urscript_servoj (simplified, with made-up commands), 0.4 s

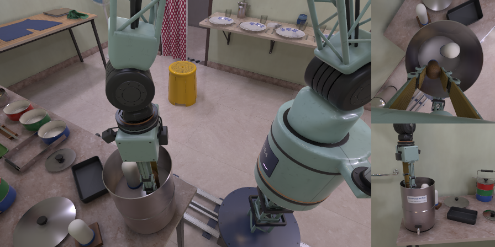R joints -15 33 133 0 15 -166, 556 147 256, -1 0 -100, 2 -100 0, 46. Torso joints 267. Camera 457 473 799, -1 -72 -69, -100 1 0
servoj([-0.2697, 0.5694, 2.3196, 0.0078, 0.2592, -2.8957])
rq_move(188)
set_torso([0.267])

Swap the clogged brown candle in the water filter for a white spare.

servoj([-0.2676, 0.5729, 2.3175, -0.0012, 0.2491, -2.8891])
rq_move(172)
